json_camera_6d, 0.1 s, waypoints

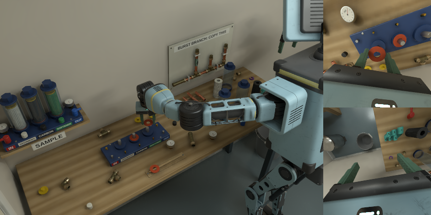R 735 -349 1744, 2 75 66, -84 36 -39, 110. L -69 73 1528, 2 75 66, -100 3 -1, 47. Base. Camera 1190, -2 -74 -67
{"right": {"position": [0.735, -0.349, 1.744], "rotation": [0.535, 0.554, -0.638, -0.845, 0.365, -0.391], "gripper": 0.110}, "left": {"position": [-0.069, 0.073, 1.528], "rotation": [0.025, 0.659, -0.751, -1.000, 0.031, -0.007], "gripper": 0.047}, "base": [0.000, 0.000, 0.000]}

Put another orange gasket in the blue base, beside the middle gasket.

{"right": {"position": [0.734, -0.349, 1.743], "rotation": [0.535, 0.554, -0.637, -0.845, 0.369, -0.388], "gripper": 0.110}, "left": {"position": [-0.075, 0.084, 1.545], "rotation": [0.039, 0.655, -0.755, -0.999, 0.032, -0.023], "gripper": 0.043}, "base": [0.000, 0.000, 0.000]}
